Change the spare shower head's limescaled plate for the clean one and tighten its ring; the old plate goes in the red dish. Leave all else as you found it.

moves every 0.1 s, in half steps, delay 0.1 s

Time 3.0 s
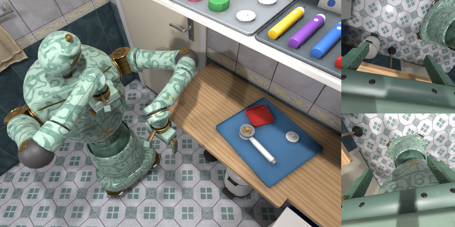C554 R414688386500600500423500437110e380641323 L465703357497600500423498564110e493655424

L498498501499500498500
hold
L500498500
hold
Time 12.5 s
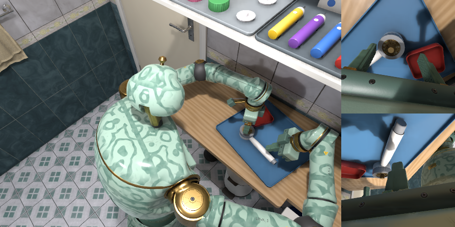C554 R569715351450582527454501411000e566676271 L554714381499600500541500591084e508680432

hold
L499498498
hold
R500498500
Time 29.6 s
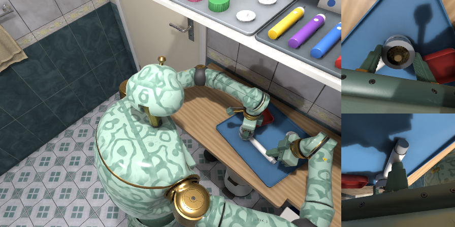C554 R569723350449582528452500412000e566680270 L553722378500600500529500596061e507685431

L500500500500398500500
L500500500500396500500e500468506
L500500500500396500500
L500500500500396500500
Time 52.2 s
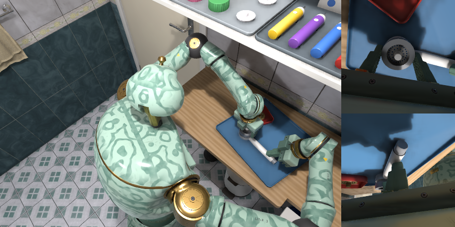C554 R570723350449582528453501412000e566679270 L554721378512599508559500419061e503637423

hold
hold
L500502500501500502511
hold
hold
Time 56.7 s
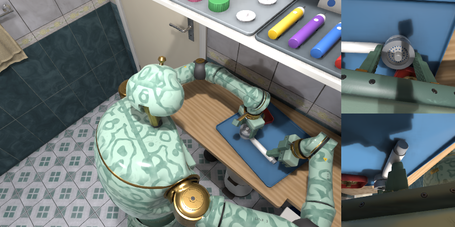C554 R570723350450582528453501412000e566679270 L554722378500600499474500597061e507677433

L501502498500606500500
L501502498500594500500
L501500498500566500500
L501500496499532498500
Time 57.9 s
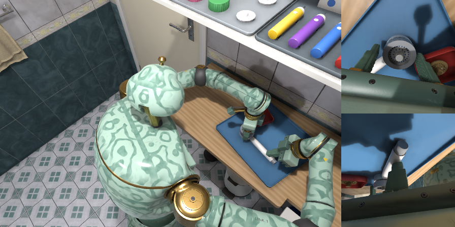C554 R570723350449582528453501412000e566679270 L554722378500600500531500595072e508685430

L500498500499390498500e499466511
L499498498499388498500
L500500500500388500500
L500500500501388502500
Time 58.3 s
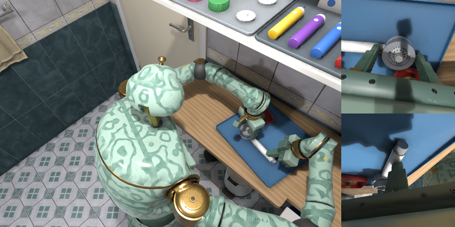C554 R570723350449582528453501412000e566679270 L554722378500600500453500588072e507677433

L500500500500386500500
L498500501500388500500
L498500501500390500500
L500498500500388500500
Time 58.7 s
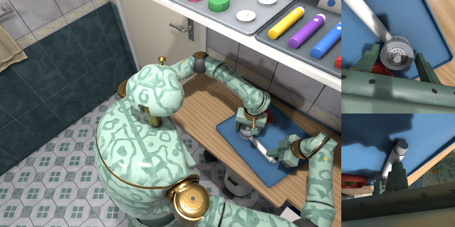C554 R570723350449582528453501412000e566679270 L554722378500600500403500525072e507668433

L500498500500386500500
L500500500500388500500
L499500498500388500500
L500500500500388500500
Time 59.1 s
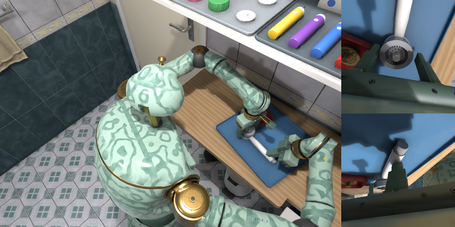C554 R570723350449582528453501412000e566679270 L554722378500600500416500446072e507659432

L500498500500388500500
L500498500500388500500
L500500500501388502500
L500500500501388502500
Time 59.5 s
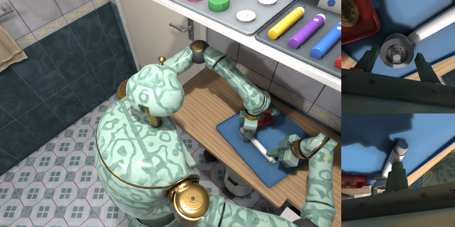C554 R570723350449582528453501412000e566679270 L554722378500600500484500401072e506651430

L500500500502396499500
L498500499502408499500
L498500501500434500500
L500500500500470500500
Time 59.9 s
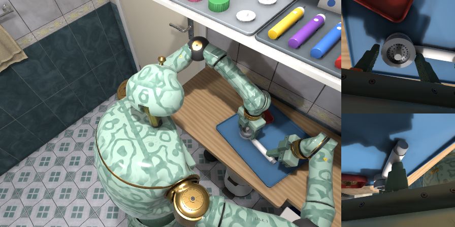C554 R570723350449582528453501412000e566679270 L554722378500600500553500415072e505643425

L500498500500492500500
hold
L500500500
L502500501
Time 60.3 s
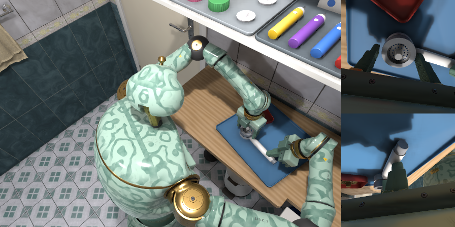C554 R570723350449582528453501412000e566679270 L554722378500600500560500420072e505641425

L506500505
L506500505
hold
hold
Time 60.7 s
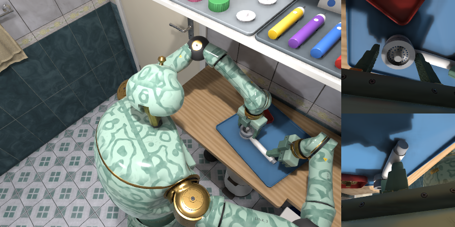C554 R570723350449582528453501412000e566679270 L554722379500600500559500419072e505642425

L500500500500500500478
hold
hold
hold
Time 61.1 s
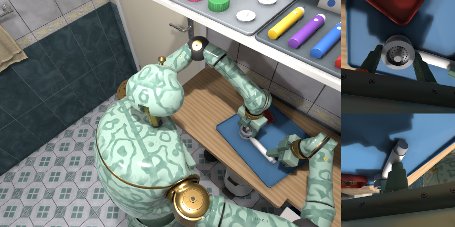C554 R570723350449582528453501412000e566679270 L555722379500600500559500419061e505642425

L500500500500506500500
L500500500500534500500
L500500500500566500500
L500500500498590501500
L500500500498604501500
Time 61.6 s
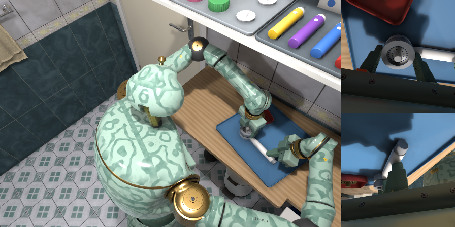C554 R569723350449582528453501412000e566679270 L555722379500600500538500408061e505645426

L500500500498612501500
L500500500498612501500
L500500500498612501500
L501500502498612501500
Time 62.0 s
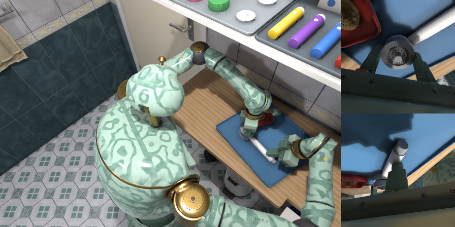C554 R570723350449582528453501412000e566679270 L555722379500600500461500408061e506654430

L501500502498612501500
L501500502498612501500
L500500500498612501500
L500500500500612500500
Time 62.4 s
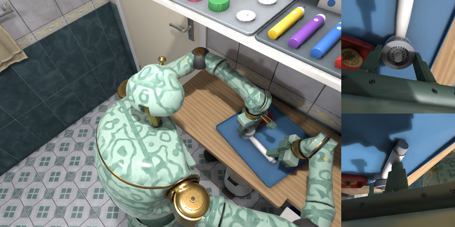C554 R570723350449582528453501412000e566679270 L555722379500600500406500467061e507663433

L500500500500612500500
L500500500500612500500
L500500500500612500500
L500500500500612500500
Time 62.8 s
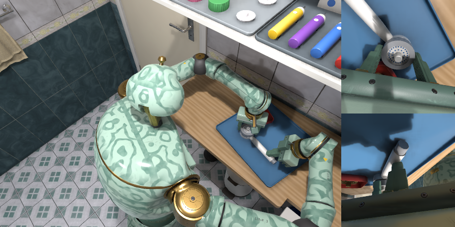C554 R570723350449582528453501412000e566679270 L555722379500600500412500547061e507671433

L500498500500614500500
L499498498500614500500
L499500498500612500500
L499500498500610500500
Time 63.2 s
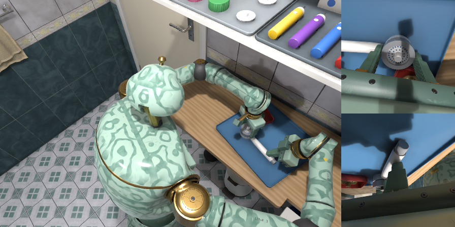C554 R570723350449582528453501412000e566679270 L555722379500600500475500597061e507679432

L500500500500600500500
L499500498500582500500
L499500498500548500500
L499498498502518501511
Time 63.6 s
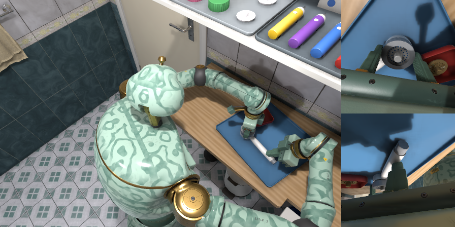C554 R569723350449582528453501412000e566679270 L555723379500600499545500589061e507686431

hold
hold
hold
L502500499500494500500
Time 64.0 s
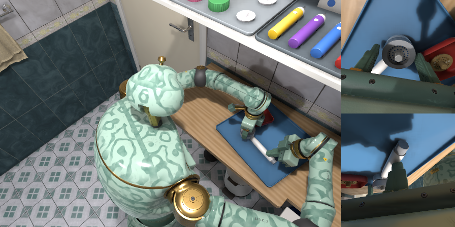C554 R569723350449582528453501412000e566679270 L554722379500600500552500585072e507686430

L502500499500466500500e499498502
L500500500500434500500
L498500501500410500500
L500500500500396500500
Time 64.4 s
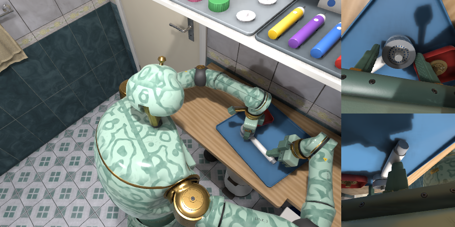C554 R569723350449582528453501412000e566679270 L555722379500600500530500595072e507684430

L500500500500388500500
L500500500500386500500
L500498500500388500500e500468506
L500498500500388500500
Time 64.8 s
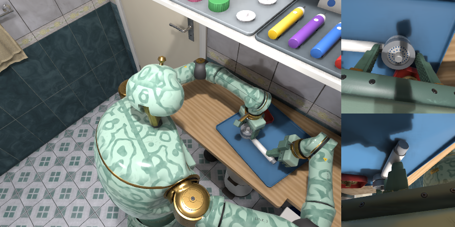C554 R569723350449582528453501412000e566679270 L555723379500600500453500588072e507676433

L500500500500388500500
L500500500500388500500
L499500498500388500500
L499498498500388500500
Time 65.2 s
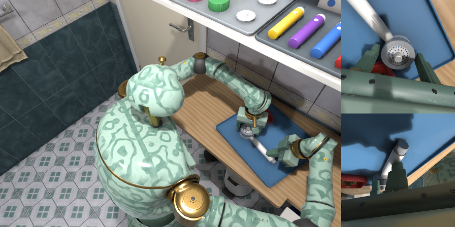C554 R569723350449582528453501412000e566679270 L555723379500600500403500525072e507668433

L500498500500388500500
L498500501500388500500
L498500501501388502500
L500500500501388502500
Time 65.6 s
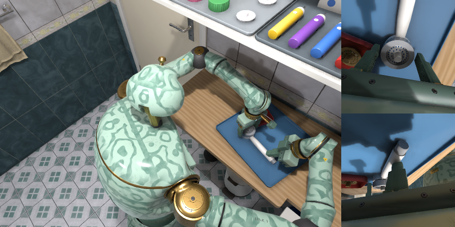C554 R569723350449582528453501412000e566679270 L555722379500600500416500445072e507659433

L500500500502388499500
L499500498502388499500
L499498498500388500500
L500498500500390500500
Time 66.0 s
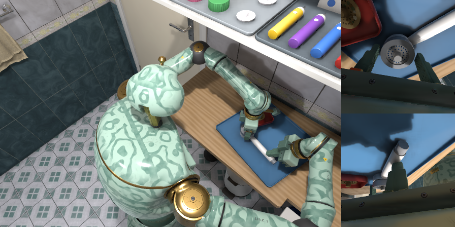C554 R569723350449582528453501412000e566679270 L554723379500600500484500401072e506651429

L500500500500402500500
L500500500500420500500
L500500500500452500500
hold
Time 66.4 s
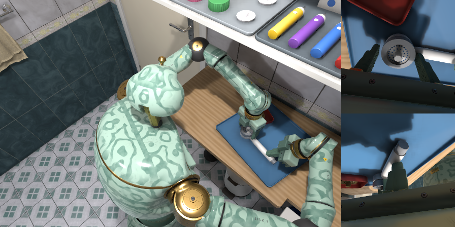C554 R569723350449582528453501412000e566679270 L555722379500600500553500415072e505644426

L500500500500498500500
hold
hold
L502498501
L505498503
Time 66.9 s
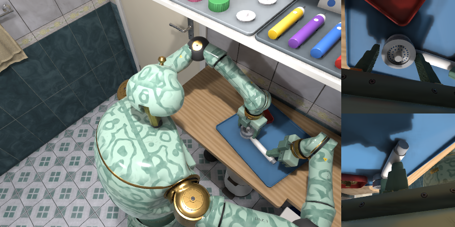C554 R569723350449582528453501412000e566679270 L555723379500600500559500419072e505643425

hold
hold
L500500500500500500478
hold
